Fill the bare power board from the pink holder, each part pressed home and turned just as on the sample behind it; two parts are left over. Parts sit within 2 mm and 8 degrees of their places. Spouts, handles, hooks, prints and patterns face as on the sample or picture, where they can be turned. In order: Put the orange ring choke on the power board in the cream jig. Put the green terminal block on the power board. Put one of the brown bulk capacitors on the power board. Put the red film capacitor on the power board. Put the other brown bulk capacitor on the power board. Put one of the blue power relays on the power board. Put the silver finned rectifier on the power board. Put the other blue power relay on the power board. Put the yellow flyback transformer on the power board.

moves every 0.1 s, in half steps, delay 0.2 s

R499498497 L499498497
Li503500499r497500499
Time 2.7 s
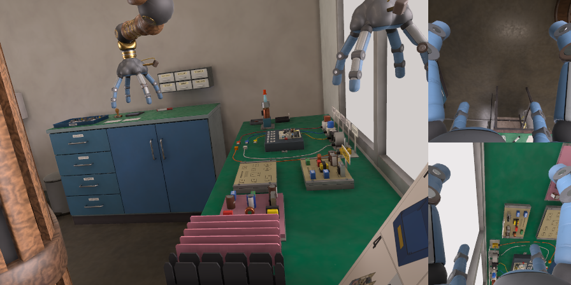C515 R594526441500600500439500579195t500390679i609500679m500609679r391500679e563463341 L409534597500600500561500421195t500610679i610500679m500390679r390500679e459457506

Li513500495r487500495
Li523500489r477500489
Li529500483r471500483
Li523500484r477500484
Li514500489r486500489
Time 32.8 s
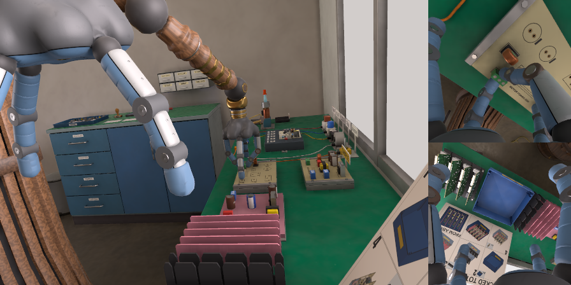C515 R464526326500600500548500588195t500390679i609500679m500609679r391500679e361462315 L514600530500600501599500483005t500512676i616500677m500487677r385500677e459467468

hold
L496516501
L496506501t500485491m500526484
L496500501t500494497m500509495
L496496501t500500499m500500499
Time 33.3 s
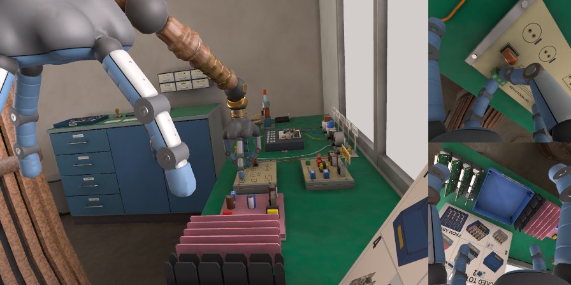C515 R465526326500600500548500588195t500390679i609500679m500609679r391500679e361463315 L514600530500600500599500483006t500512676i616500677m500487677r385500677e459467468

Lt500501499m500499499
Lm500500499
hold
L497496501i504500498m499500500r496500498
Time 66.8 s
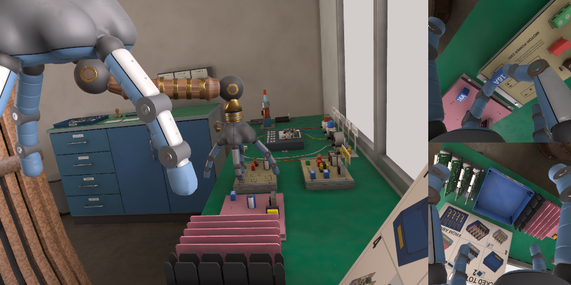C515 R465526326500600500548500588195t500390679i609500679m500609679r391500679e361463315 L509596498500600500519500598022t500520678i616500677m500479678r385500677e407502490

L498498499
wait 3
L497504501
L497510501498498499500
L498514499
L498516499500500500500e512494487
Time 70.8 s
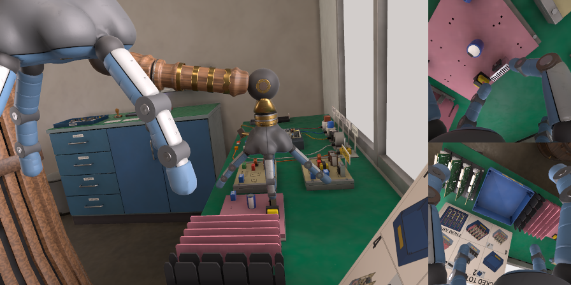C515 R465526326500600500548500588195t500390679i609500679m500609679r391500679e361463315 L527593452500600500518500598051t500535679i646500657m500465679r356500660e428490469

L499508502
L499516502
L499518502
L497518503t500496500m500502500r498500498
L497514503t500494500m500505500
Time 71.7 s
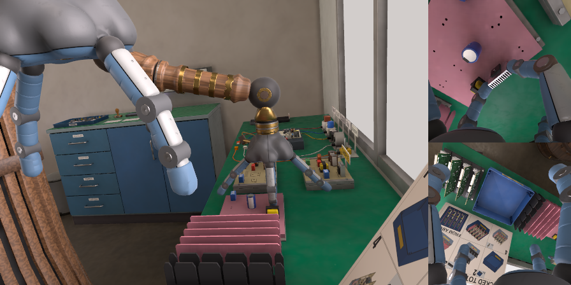C515 R465526326500600500548500588195t500390679i609500679m500609679r391500679e361463315 L527598452500600500518500598043t500530679i646500657m501468679r357500660e431489469

L497498501t500478487i493500506m500532482r504500503
L497488501t500476486i492500506m500535479r507500506
L499476504t500476486i492500506m500536478r506500505
L499462516t500477487i492500506r505500503
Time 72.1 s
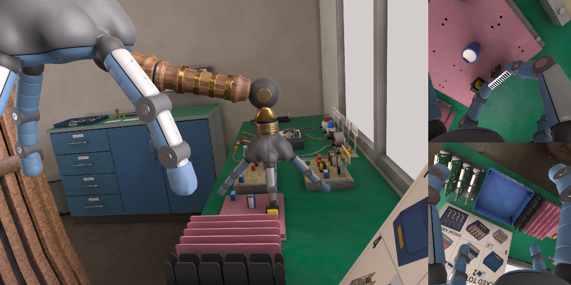C515 R465526326500600500548500588195t500390679i609500679m500609679r391500679e361463315 L527598452500600500518500598039t500528678i643500660m500469679r361500664e431489469

L501454538i492500505r505500503
L505460571i492500505
L508474601i492500505r499500499e507504523
L511492612i492500505e515500526
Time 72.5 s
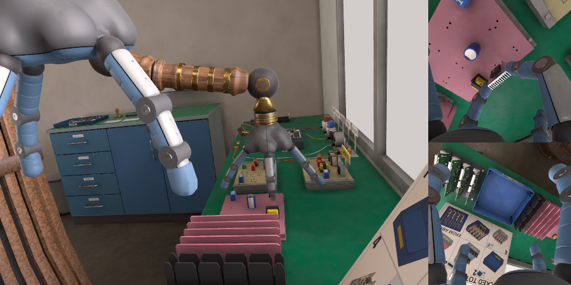C515 R465526326500600500548500588195t500390679i609500679m500609679r391500679e361463315 L528591456501600500518500598039t500527678i633500667m500469678r372500672e427491470

L509508612i492500505e522498530
L507518611i491500504e526494531
L507520605i492500504m501536479e530492531
L506516580
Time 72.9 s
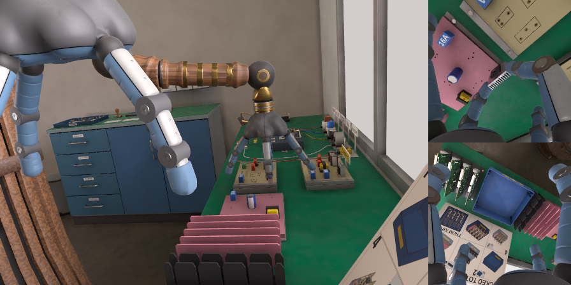C515 R465526326500600500548500588195t500390679i609500679m500609679r391500679e361463315 L530589479500600499518501598039t500527678i624500673m500469678r376500674e428493477

L503512549
L500504521
hold
hold
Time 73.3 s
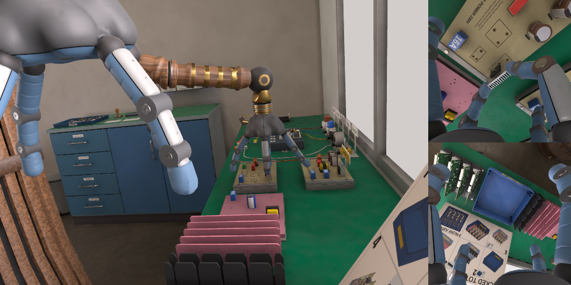C515 R465526326500600500548500588195t500390679i609500679m500609679r391500679e361463315 L532593497500600499518501598039t500527678i616500677m501469678r376500674e432492483

hold
L497498501500498500500
L499500502500496500500
L499500502
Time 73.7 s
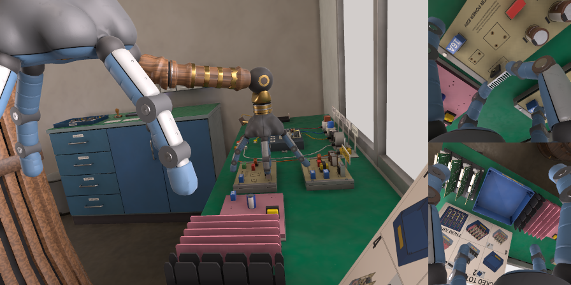C515 R465526326500600500548500588195t500390679i609500679m500609679r391500679e361463315 L531593498500600500518500598039t500527678i616500677m501469678r376500674e432492483

L497500501
L497504501m499536478
L498508499
L498510499
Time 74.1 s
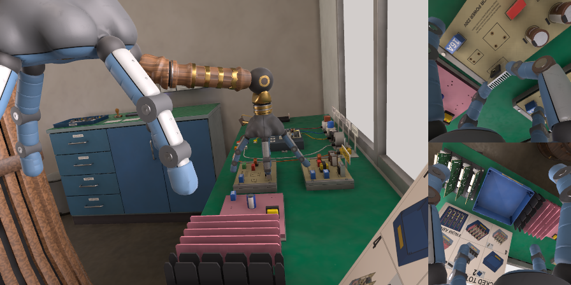C515 R465526326500600500548500588195t500390679i609500679m500609679r391500679e361463315 L532594498500600500516500599039t500527678i616500677m501469678r376500674e433492483

L497512501
L496516501
L496522501
L496526501m498535480
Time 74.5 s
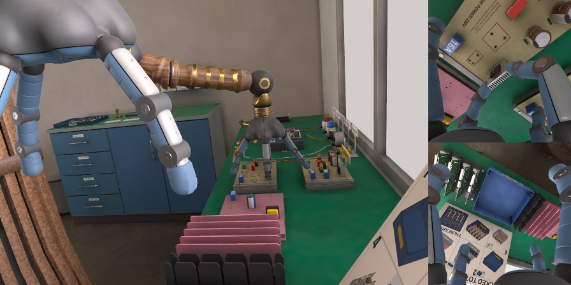C515 R465526326500600500548500588195t500390679i609500679m500609679r391500679e361463315 L532595498500600500516500599038t500528678i616500677m501469678r376500674e434491484

L496528501
L496528501
Lt500476487m498534481
hold
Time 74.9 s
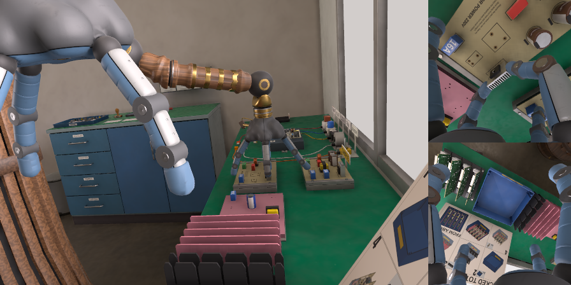C515 R464526326500600500548500588195t500390679i609500679m500609679r391500679e361462315 L532596498501600500516500599038t500528678i616500677m502470677r376500674e435490484

hold
L496516501
L496506501t500482491m498526487r495500497
L496502501t500494497m500510496r498500499
L496498501t500500499m501500500r499500500
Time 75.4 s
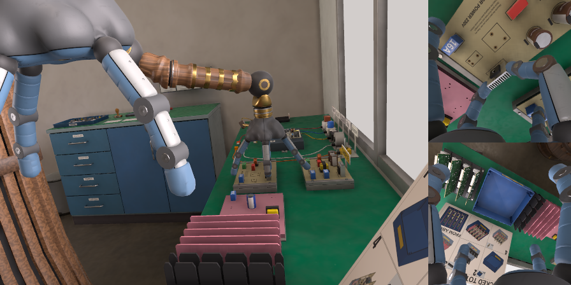C515 R464526326500600500548500588195t500390679i609500679m500609679r391500679e361463315 L532596498500600500516500599038t500528678i616500677m502470677r376500674e435491484

Lt500501500m500499500r501500501
hold
hold
L497496501t500502500i505500497m500499500r496500498
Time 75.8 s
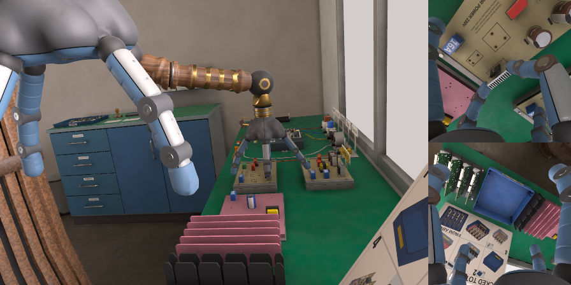C515 R465526326500600500548500588195t500390679i609500679m500609679r391500679e361463315 L532596498500600500516500599042t500530678i616500677m502468678r376500674e433492484

L494484498
L491470495t500502499i505500498
L481448486m500501499
L468430475i503500499m500502500r498500499
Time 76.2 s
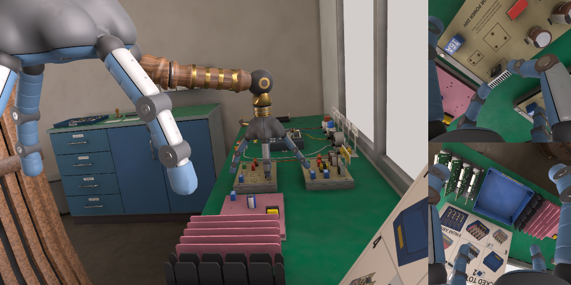C515 R465526326500600500548500588195t500390679i609500679m500609679r391500679e361463315 L531594498500600500516500599045t500532678i619500675m502467678r375500673e432492483

L457422470t500501501i512500493m499500501r490500493
L455422465i524500483m498499502r482500486e452518491
L453432464t500498501m498502501e458514493
L453448464t500496501m499504501
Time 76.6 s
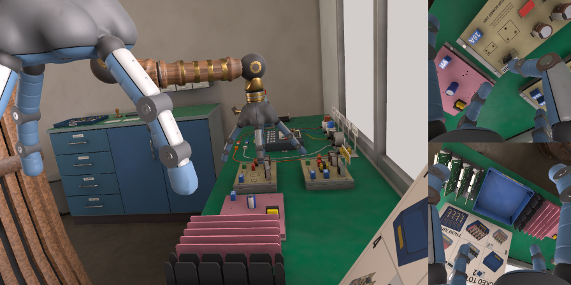C515 R465526326500600500548500588195t500390679i609500679m500609679r391500679e361463315 L525580493501600500516500599045t500533678i625500673m502468678r369500670e421497483

L453474464i505500496m500505500
L453500464t500495500m500504500
L453528464t500494497i498500502m500510496r501500501
L453548464t500498500i499500501m500502500r500500499
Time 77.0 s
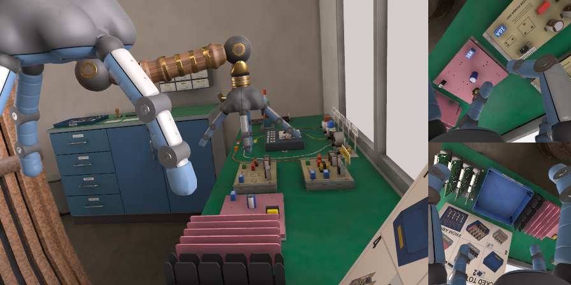C515 R465526326500600500548500588195t500390679i609500679m500609679r391500679e361463315 L515569484501600500516499599040t500530679i646500657m500470679r354500658e410501484

L453566464
L458576468i501500499
L466578475r495500496
L476570482m500499500r495500496
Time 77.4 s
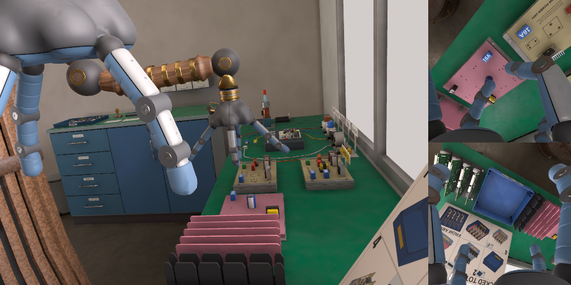C515 R465526326500600500548500588195t500390679i609500679m500609679r391500679e361463315 L505579476500600500516499599032t500527679i646500658m500475678r357500660e401503489

L488554492
L494534498i502500498
L497516501
hold
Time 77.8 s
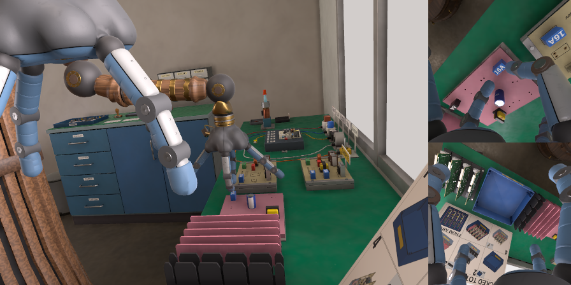C515 R465526326500600500548500588195t500390679i609500679m500609679r391500679e361463315 L500594472500600500516500599034t500527679i644500659m500473679r355500658e399504490

hold
hold
L497506501
L499514504
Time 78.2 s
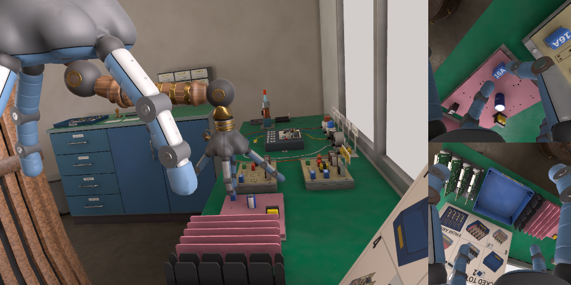C515 R465526326500600500548500588195t500390679i609500679m500609679r391500679e361463315 L500597472500600500516500599034t500527679i644500659m500473679r354500657e399504490

L499516502
L499516502t500497500i502500498m500503500
L497512501t500495500m500505500
Lt500494500
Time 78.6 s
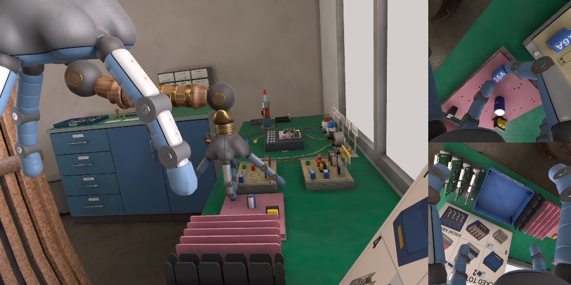C515 R465526326500600500548500588195t500390679i609500679m500609679r391500679e361463315 L500600472500600500517500599034t500527679i644500659m500473679r354500657e400504490

L500500500t500494500m500505500
Lt500499499m500501499
Lt500491494i501500499m500515492r502500502
L497498501500498500500t500482489i497500502m500527483r506500505
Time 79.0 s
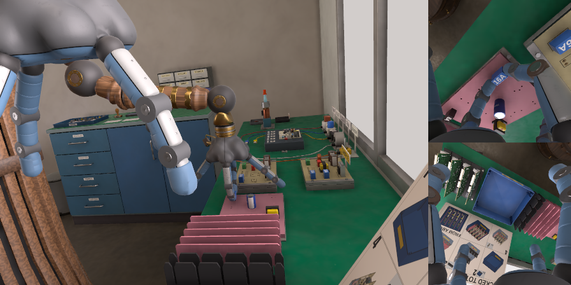C515 R465526326500600500548500588195t500390679i609500679m500609679r391500679e361463315 L500601472500600500517500599025t500522680i643500660m500477680r354500657e400503490

L499486502500496500500t500476485i493500505m500535477r508500507
L499470504500492500500i492500506r508500506
L502454507500478500500i495500504m500533478r508500506
L505446512500464500500i498500501r508500506
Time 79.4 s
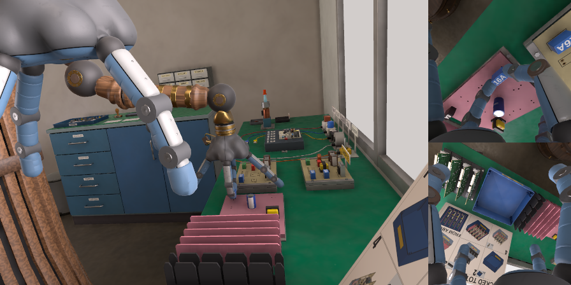C515 R465526326500600500548500588195t500390679i609500679m500609679r391500679e361463315 L500599472500600500514500599022t500521678i635500667m500479678r360500662e400504490

L509452518500444500500r508500505
L514464521500426500500i499500500r508500505
L517480524500416500500i495500503r508500505
L517494524499412502500i493500504r508500505e523494474
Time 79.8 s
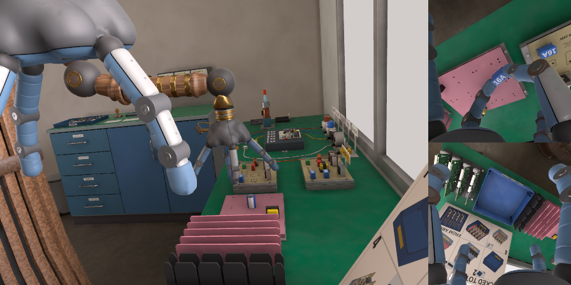C515 R465526326500600500548500588195t500390679i609500679m500609679r391500679e361463315 L502589475501600500479500598022t500521678i630500670m500479678r370500670e399504491

L517500524499410502500e524492470
L517500524500410500500i495500502r504500502
L519498527501410498500i496500502
L517498526500410500500i496500502r501500500
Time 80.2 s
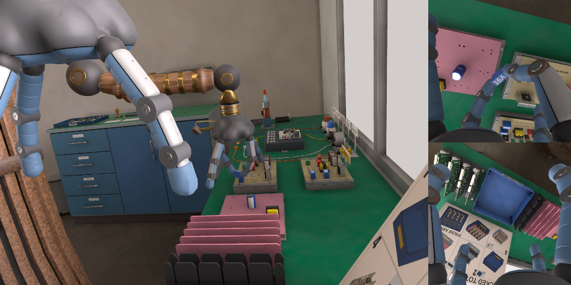C515 R465526326500600500548500588195t500390679i609500679m500609679r391500679e361463315 L506587480500600500421500562022t500521678i623500674m500479678r378500675e402503487

L517498526500408500500i495500502r502500501
L517498526502408501500
L517498524502410501500i497500501r503500501e529486467
L517498524501410498500e530486465
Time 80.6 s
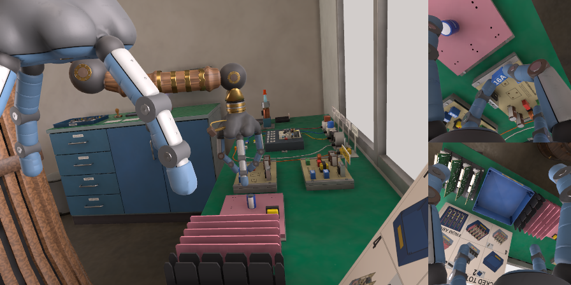C515 R465526326500600500548500588195t500390679i609500679m500609679r391500679e361463315 L510587486500600500400500495022t500521678i618500676m500479678r380500676e407501484

L516498524501410498500
L517500526500410500500i499500500r502500501
L515506526500414500500
L514516521502422501500
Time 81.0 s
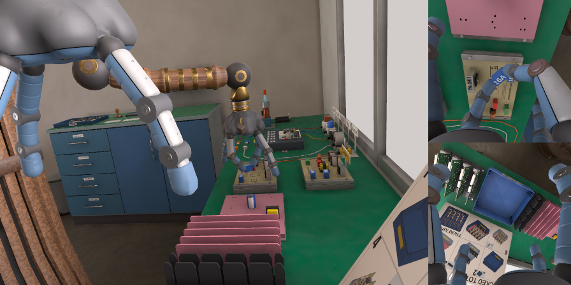C515 R465526326500600500548500588195t500390679i609500679m500609679r391500679e361463315 L515587491500600500427500432022t500521678i616500677m500479678r383500676e412499477

L512526516503438499500
L507532513501456498500
L501528509500476500500
L501518503500490500500
